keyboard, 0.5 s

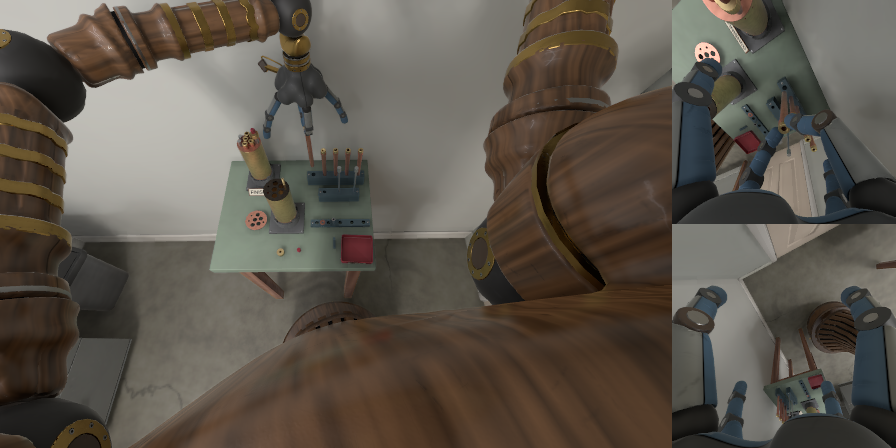R 666 401 282, 0 100 0, -93 0 -37, 195, tips 0 -110 179, 109 0 179, 0 109 179, -109 0 179. L -88 546 572, 0 100 -1, -26 1 96, 10, tips 0 14 178, 115 0 177, 0 -15 178, -116 0 177. Base. Camera 828, 0 91 42, 100 0 0

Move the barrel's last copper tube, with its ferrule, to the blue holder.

L> d1 f23 w1 x10
